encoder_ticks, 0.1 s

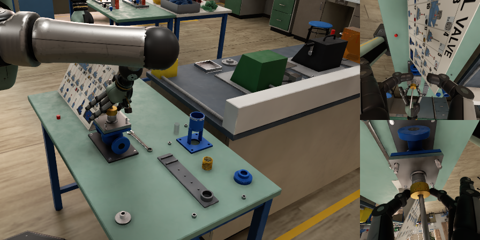R joints 91 36 -112 114 -41 5 -15, 437 -7 165, -7 51 -86, -100 -3 7, 37, tips 0 -28 145, 23 87 141, 0 27 147, -23 85 142. L joints 130 64 -128 116 -70 24 -38, 463 301 302, 0 -25 -97, 100 0 0, 24, tips 0 22 129, 23 -102 130, 0 -20 131, -23 -102 130. Torso joints 783. Base. Camera -8 -1040 778, 51 70 -50, 83 -56 7
3087,2457,773,3340,1578,2101,1874,37,0,-28,145,23,87,141,0,27,147,-23,85,142,3524,2771,591,3367,1257,2318,1612,24,0,22,129,23,-102,130,0,-20,131,-23,-102,130,783,0,0,2048

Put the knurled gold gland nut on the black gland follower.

3087,2456,773,3340,1578,2100,1874,43,0,-32,145,23,87,141,0,31,147,-23,85,143,3524,2771,591,3366,1257,2318,1612,24,0,22,129,23,-104,129,0,-20,130,-23,-104,129,783,0,0,2048
